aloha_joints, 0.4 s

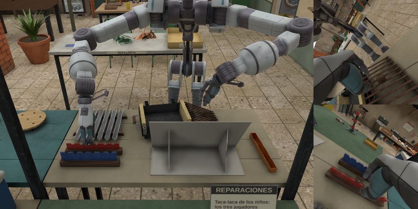R joints 87 54 -82 81 65 -43 24, 847 -375 96, 0 0 -100, 98 17 0, 30, tips 22 33 153, 30 84 154, 6 83 154. L joints 107 55 -107 113 125 -70 -126, 502 150 155, 11 -35 -93, 96 28 1, 25, tips 20 -35 153, 31 -80 155, 5 -81 155. Torso joints 510. Base. Camera 1774 147 892, -84 -17 -52, -19 98 -2
[1.873, 0.963, -1.869, 1.976, 2.186, -1.221, -2.202, 0.21, 0.020, -0.035, 0.153, 0.031, -0.080, 0.155, 0.005, -0.081, 0.155, 1.523, 0.948, -1.431, 1.410, 1.126, -0.759, 0.422, 0.25, 0.022, 0.033, 0.153, 0.030, 0.084, 0.154, 0.006, 0.083, 0.154, 0.510, 0.000, 0.000, 0.000]

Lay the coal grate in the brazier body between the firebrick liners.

[1.788, 1.047, -1.877, 1.972, 2.184, -1.165, -2.336, 0.19, 0.020, -0.036, 0.153, 0.030, -0.080, 0.154, 0.006, -0.080, 0.155, 1.521, 0.947, -1.432, 1.408, 1.126, -0.757, 0.422, 0.25, 0.022, 0.033, 0.153, 0.030, 0.084, 0.154, 0.005, 0.083, 0.154, 0.511, 0.000, 0.000, 0.000]
